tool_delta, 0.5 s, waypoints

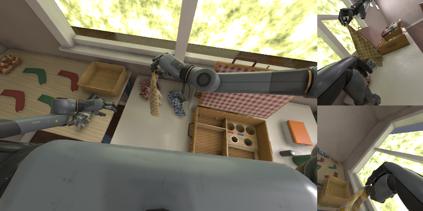R -11 385 365, -49 77 42, -58 -64 49, 0, tips 17 43 121, 24 57 124, 6 55 123, -14 43 57. L -295 643 286, 34 94 7, -88 35 -32, 61, tips 17 -8 124, 27 -86 125, 6 -85 124, -13 -41 66. Base. Head 6 63. Camera 1600, 0 89 46, 100 0 0

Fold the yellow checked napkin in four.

R506494497503514482500t502512495i499493497m500495498r500499500 L491462498500516478490t501494500i500505500m500505500r500500500 B500500500
